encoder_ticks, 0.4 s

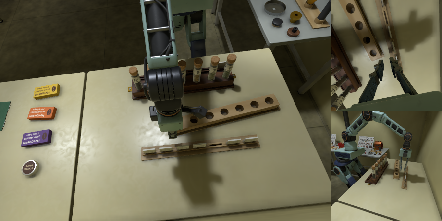R joints 15 54 14 68 -13 61 -90, 647 -82 128, -1 0 -100, 100 -1 -1, 23. Torso joints 343. Base. Camera 868 -79 728, -44 -3 -90, 10 99 -8
2222,2658,2208,2821,1901,2738,1024,23,343,0,0,2048

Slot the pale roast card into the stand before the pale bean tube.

2227,2769,2202,2663,1894,2776,988,23,344,0,0,2048
